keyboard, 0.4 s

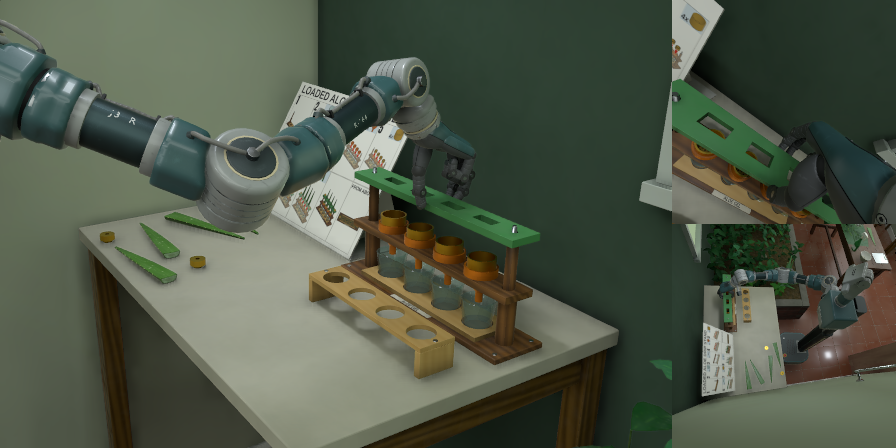R 169 401 1202, 0 100 0, 84 0 55, 50, tips 15 13 124, 24 78 125, 6 78 125, -10 43 56, -22 41 51. Base. Camera 595, 0 35 94, 100 -1 0

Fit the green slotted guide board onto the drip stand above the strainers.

> f2 w1 x13 thumb -2 -28 5 index 1 13 2 middle 0 12 3
